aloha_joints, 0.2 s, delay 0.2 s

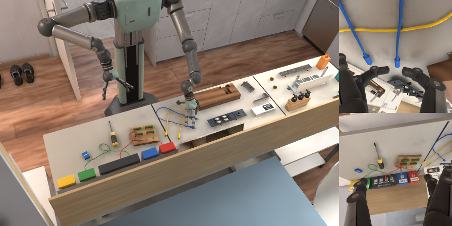R joints 109 74 -118 135 -54 -33 53, 516 -295 199, 62 6 -78, 1 100 9, 126, tips 0 -76 145, 23 102 130, 0 74 146, -23 101 130. L joints 50 8 -35 53 -54 -75 34, 724 154 29, 33 21 -92, -71 70 -9, 24, tips 0 22 129, 23 -103 129, 0 -20 130, -23 -101 130. Torso joints 845. Base. Camera 1737 -599 1558, -55 31 -77, 40 91 7
[0.876, 0.139, -0.609, 0.929, -0.951, -1.306, 0.596, 0.19, 0.000, 0.022, 0.129, 0.023, -0.103, 0.129, 0.000, -0.020, 0.130, -0.023, -0.101, 0.130, 1.904, 1.299, -2.057, 2.361, -0.935, -0.572, 0.924, 1.00, 0.000, -0.076, 0.145, 0.023, 0.102, 0.130, 0.000, 0.074, 0.146, -0.023, 0.101, 0.130, 0.845, 0.000, 0.000, 0.000]

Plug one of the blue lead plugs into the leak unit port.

[0.878, 0.148, -0.642, 0.916, -0.916, -1.268, 0.577, 0.19, 0.000, 0.022, 0.129, 0.023, -0.103, 0.128, 0.000, -0.020, 0.131, -0.023, -0.103, 0.129, 1.904, 1.299, -2.057, 2.360, -0.935, -0.572, 0.924, 1.00, 0.000, -0.076, 0.145, 0.023, 0.104, 0.129, 0.000, 0.074, 0.147, -0.023, 0.102, 0.130, 0.845, 0.000, 0.000, 0.000]
